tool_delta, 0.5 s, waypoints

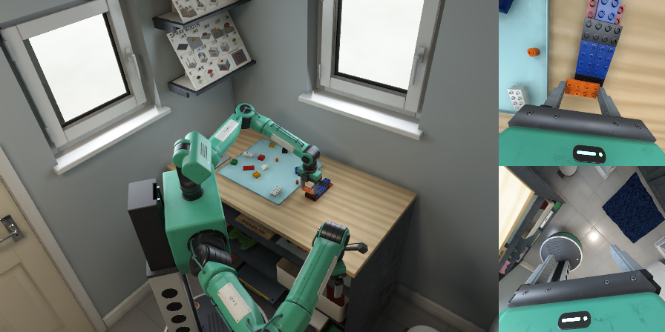R 172 1103 778, 0 100 0, 20 0 -98, 110. L 184 1318 1455, -1 100 0, 75 1 -66, 63. Base. Camera 1374, -5 62 78, 100 8 0

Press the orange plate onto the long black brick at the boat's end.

R500500500500500500500 L505514508500500502487 B500500500
